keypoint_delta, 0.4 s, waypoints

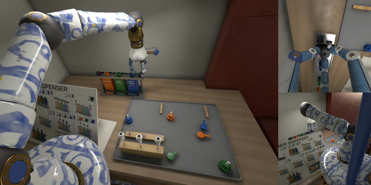R -31 388 578, 0 100 0, -57 0 -82, 24, tips 0 -20 147, 18 10 148, -17 10 146. Base. Camera 538, -6 68 73, 100 9 0

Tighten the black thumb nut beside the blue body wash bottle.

R500498499465500523535500478t500492499i507504499m494503500 B500500500
